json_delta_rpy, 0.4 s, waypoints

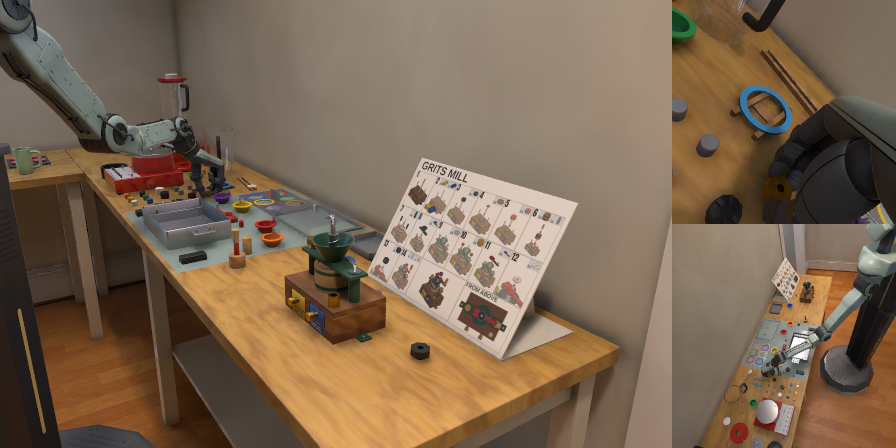R 815 -40 801, 0 0 -100, 89 -46 0, 20, tips 19 36 149, 31 76 150, 8 74 150, -13 49 75. Base. Camera -873 -936 1327, 91 24 -33, 25 -97 0

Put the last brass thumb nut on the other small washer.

{"arm": {"position": {"x": -1.3, "y": -0.9, "z": 6.7}, "grip": 0.04, "thumb": {"thumb_x": 1.4, "thumb_y": 8.2, "thumb_z": -1.7}, "index": {"index_x": -1.0, "index_y": -5.2, "index_z": -1.3}, "middle": {"middle_x": -0.3, "middle_y": -3.8, "middle_z": -1.8}, "ring": {"ring_x": 0.0, "ring_y": 1.2, "ring_z": -4.5}}}
